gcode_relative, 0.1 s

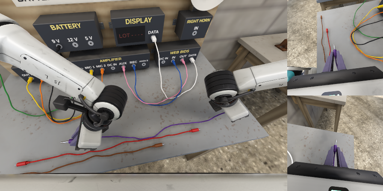R 375 -349 62, 15 -62 -77, -97 -23 -1, 13. L 262 234 62, -9 63 -77, 99 14 0, 13. Base. Head 0 54. Camera 143 0 480, 59 0 -80, 0 -100 0

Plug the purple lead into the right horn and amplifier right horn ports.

T1 G91 G1 X9.2 Y2.3 Z8.3 A-0.4 B-0.1 C3.6 S0.5
T2 G91 G1 X8.8 Y-11.2 Z8.8 A0.3 B0.0 C-3.1 S0.4
